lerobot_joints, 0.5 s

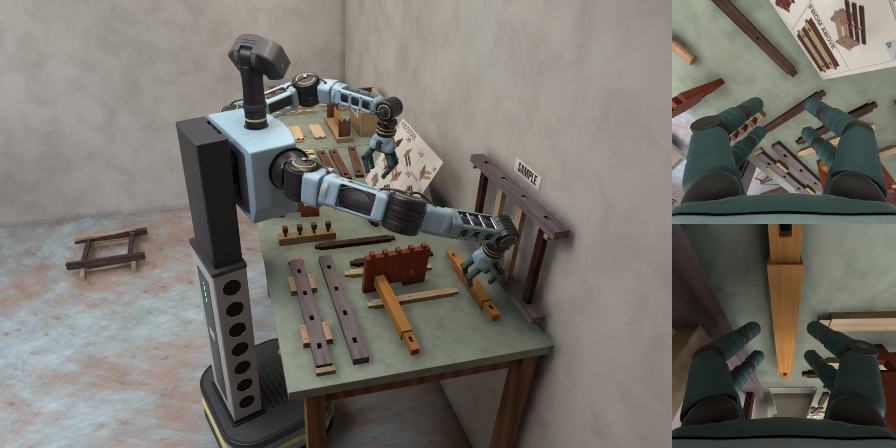R joints 84 63 -108 55 -57 67 1, 523 -468 66, 11 33 -94, -95 31 0, 48, tips 18 -32 131, 19 32 131, -19 32 131, -19 -32 131. L joints 105 6 -101 74 -73 93 6, 477 -5 232, -7 11 -99, 51 -85 -13, 42, tips 19 29 131, 19 -29 131, -19 -29 131, -19 29 131. Torso joints 714. Base. Camera -460 -1298 1010, 43 73 -53, 86 -51 0
{"right_j1.pos": 84.0, "right_j2.pos": 62.6, "right_j3.pos": -108.1, "right_j4.pos": 55.4, "right_j5.pos": -57.0, "right_j6.pos": 67.2, "right_j7.pos": 1.0, "right_grip.pos": 43, "right_thumb_x.pos": 18.4, "right_thumb_y.pos": -31.9, "right_thumb_z.pos": 131.2, "right_index_x.pos": 18.6, "right_index_y.pos": 31.9, "right_index_z.pos": 131.3, "right_middle_x.pos": -18.6, "right_middle_y.pos": 31.7, "right_middle_z.pos": 131.2, "right_ring_x.pos": -18.6, "right_ring_y.pos": -31.8, "right_ring_z.pos": 131.2, "left_j1.pos": 104.6, "left_j2.pos": 6.4, "left_j3.pos": -100.6, "left_j4.pos": 73.8, "left_j5.pos": -72.6, "left_j6.pos": 92.8, "left_j7.pos": 6.1, "left_grip.pos": 37, "left_thumb_x.pos": 18.5, "left_thumb_y.pos": 28.7, "left_thumb_z.pos": 130.6, "left_index_x.pos": 18.6, "left_index_y.pos": -29.3, "left_index_z.pos": 130.6, "left_middle_x.pos": -18.6, "left_middle_y.pos": -28.9, "left_middle_z.pos": 130.9, "left_ring_x.pos": -18.6, "left_ring_y.pos": 28.7, "left_ring_z.pos": 130.5, "t1.pos": 714.2, "forward.pos": 0.0, "left.pos": 0.0, "turn_left.pos": 0.0}

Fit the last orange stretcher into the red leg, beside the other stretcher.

{"right_j1.pos": 80.7, "right_j2.pos": 60.6, "right_j3.pos": -107.8, "right_j4.pos": 52.4, "right_j5.pos": -55.3, "right_j6.pos": 65.4, "right_j7.pos": -1.1, "right_grip.pos": 43, "right_thumb_x.pos": 18.4, "right_thumb_y.pos": -32.5, "right_thumb_z.pos": 130.8, "right_index_x.pos": 18.6, "right_index_y.pos": 32.2, "right_index_z.pos": 131.3, "right_middle_x.pos": -18.6, "right_middle_y.pos": 32.1, "right_middle_z.pos": 131.2, "right_ring_x.pos": -18.6, "right_ring_y.pos": -32.1, "right_ring_z.pos": 131.2, "left_j1.pos": 104.6, "left_j2.pos": 6.3, "left_j3.pos": -100.6, "left_j4.pos": 73.7, "left_j5.pos": -72.6, "left_j6.pos": 92.8, "left_j7.pos": 6.1, "left_grip.pos": 38, "left_thumb_x.pos": 18.5, "left_thumb_y.pos": 28.9, "left_thumb_z.pos": 130.6, "left_index_x.pos": 18.6, "left_index_y.pos": -29.4, "left_index_z.pos": 130.5, "left_middle_x.pos": -18.6, "left_middle_y.pos": -29.5, "left_middle_z.pos": 130.7, "left_ring_x.pos": -18.6, "left_ring_y.pos": 28.8, "left_ring_z.pos": 130.5, "t1.pos": 714.1, "forward.pos": 0.0, "left.pos": 0.0, "turn_left.pos": 0.0}
